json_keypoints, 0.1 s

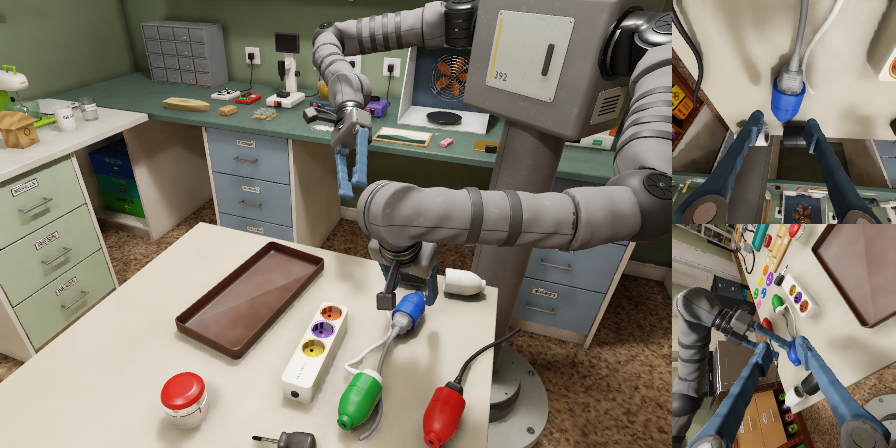R 528 -21 966, 44 73 -52, 18 -64 -75, 34. L 520 171 840, -43 -22 -87, 45 -90 0, 57. Camera 956 603 1345, -45 -72 -53, -85 53 1
{"right": {"points": [474.8, -108.3, 1028.7, 522.7, -3.4, 986.1, 532.3, -37.7, 946.0]}, "left": {"points": [571.7, 196.7, 945.0, 536.9, 136.2, 840.1, 502.5, 205.4, 840.1]}}

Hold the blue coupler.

{"right": {"points": [474.5, -108.3, 1028.6, 522.4, -3.3, 986.1, 532.0, -37.6, 946.0]}, "left": {"points": [567.7, 194.4, 925.1, 533.1, 133.8, 820.1, 498.6, 203.0, 820.0]}}
